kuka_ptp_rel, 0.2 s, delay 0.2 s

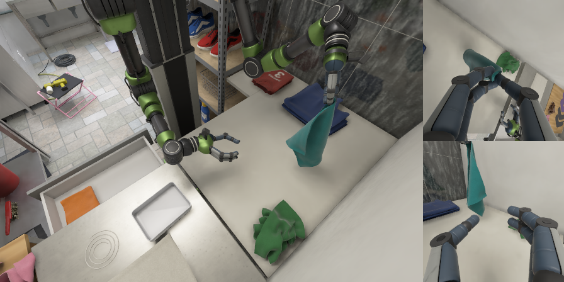R joints 10 -15 102 84 -91 -7, 476 -68 1068, 75 66 -3, 66 -74 12, 49, tips 0 -34 145, 12 33 147, -12 33 147. L joints 13 20 122 57 -94 125, 607 203 1257, 48 -23 -85, 33 -85 41, 0, tips 0 7 145, 12 -6 148, -12 3 144. Torso joints 769. Base. Camera 757 -376 1710, -46 33 -82, 61 80 -2

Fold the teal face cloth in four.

R: PTP_REL {A1 -2.06, A2 2.78, A3 -4.59, A4 -0.07, A5 2.64, A6 -9.57}
R: GRIP(49.7)
L: PTP_REL {A1 -0.07, A2 0.02, A3 0.68, A4 -0.01, A5 -0.35, A6 0.61}
